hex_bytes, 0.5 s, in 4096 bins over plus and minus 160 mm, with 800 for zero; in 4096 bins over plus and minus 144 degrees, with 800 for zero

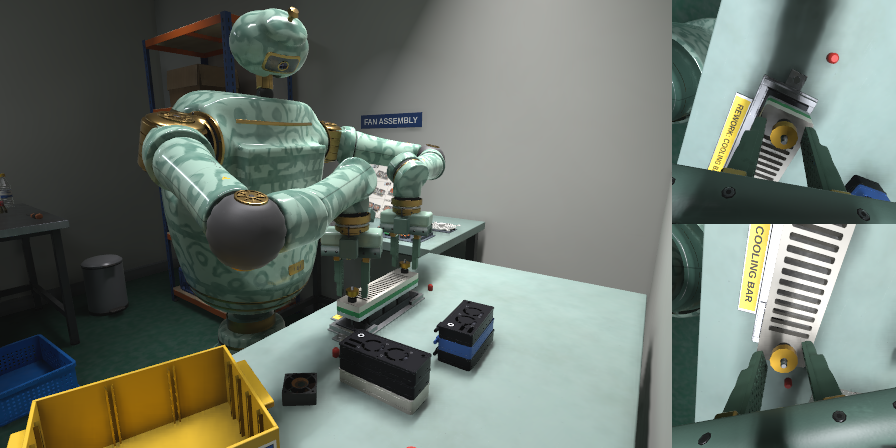R 28 290 697, 0 100 1, 98 0 -21, 37. L 158 289 856, 0 100 -1, 89 0 -45, 37. Base. Camera 1179, 0 22 98, 100 1 0

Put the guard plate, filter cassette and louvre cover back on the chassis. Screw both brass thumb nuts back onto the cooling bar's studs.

7FF8037F980580047FAA88018047FC7FF7FD479AA9800800800
